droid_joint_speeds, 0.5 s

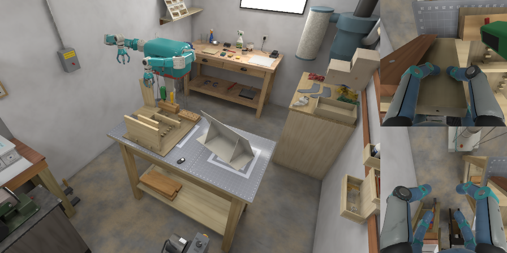R joints 77 78 -43 130 115 -105 30, 309 -279 1318, -1 -1 -100, 72 70 -1, 56, tips 0 -34 123, 35 0 123, 0 35 123, -34 0 123. L joints 96 39 -82 109 95 -81 42, 392 68 1203, 8 1 -100, -68 73 -5, 21, tips 0 15 122, 17 0 122, 0 -19 123, -19 0 123. Torso joints 655. Base. Camera 1671 1226 2123, -67 -39 -63, -50 86 0

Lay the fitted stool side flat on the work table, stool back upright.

[0.00, 0.00, 0.00, 0.00, 0.00, 0.00, 0.00, 0.56, 0.000, 0.000, 0.000, 0.000, 0.000, 0.000, 0.000, 0.000, 0.000, 0.000, 0.000, 0.000, 0.02, 0.01, 0.02, 0.00, 0.03, -0.02, 0.00, 0.95, 0.000, 0.000, 0.000, 0.000, 0.000, 0.000, 0.000, 0.000, 0.000, 0.000, 0.000, 0.000, 0.000, 0.000, 0.000, 0.000]
